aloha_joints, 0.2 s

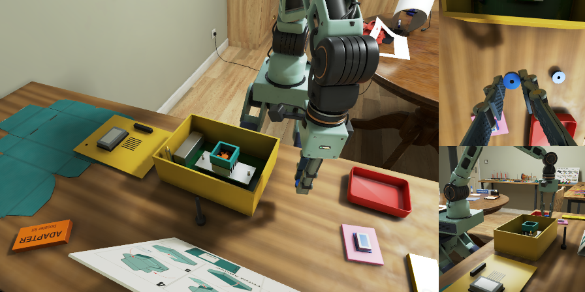R joints 6 28 25 92 -13 62 -79, 532 108 94, 0 -1 -100, -98 -21 0, 25. Torso joints 228. Base. Camera 905 56 545, -66 -25 -71, -32 95 -4
[0.109, 0.488, 0.436, 1.614, -0.232, 1.090, -1.387, 0.18, 0.228, 0.000, 0.000, 0.000]

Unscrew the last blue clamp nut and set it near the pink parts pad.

[0.037, 0.544, 0.376, 1.650, -0.235, 0.982, -1.141, 0.00, 0.228, 0.000, 0.000, 0.000]
